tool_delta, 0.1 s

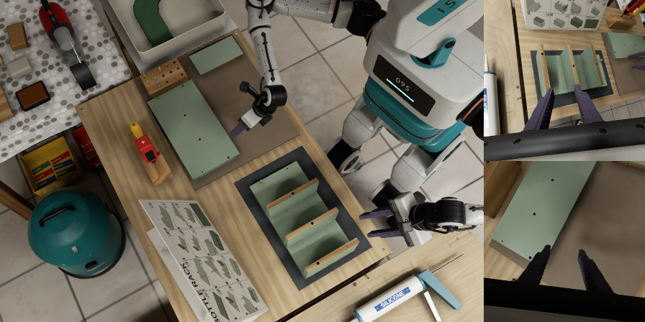R -75 1554 782, -42 91 7, 63 23 75, 58. L 280 1385 392, -56 82 14, -40 -41 82, 43. Base. Camera 1628, -4 92 39, 100 5 0

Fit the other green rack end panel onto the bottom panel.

R553535515487499540518 L500500500500500500500 B500500500
